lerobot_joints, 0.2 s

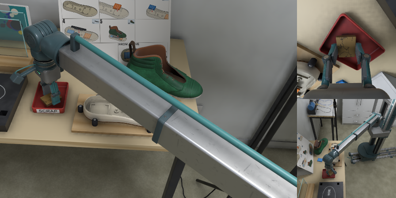R joints -42 94 288 295 0 -94 -81, 824 695 832, 0 0 -100, 84 55 0, 41. Torso joints 502. Camera 117 595 1509, 68 -22 -69, -20 -97 12
{"j1.pos": -41.9, "j2.pos": 93.7, "j3.pos": 287.7, "j4.pos": 295.0, "j5.pos": 0.1, "j6.pos": -93.9, "j7.pos": -81.3, "grip.pos": 42, "t1.pos": 502.1}

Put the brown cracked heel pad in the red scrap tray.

{"j1.pos": -41.9, "j2.pos": 93.2, "j3.pos": 287.0, "j4.pos": 294.3, "j5.pos": 0.0, "j6.pos": -93.1, "j7.pos": -81.3, "grip.pos": 32, "t1.pos": 502.2}
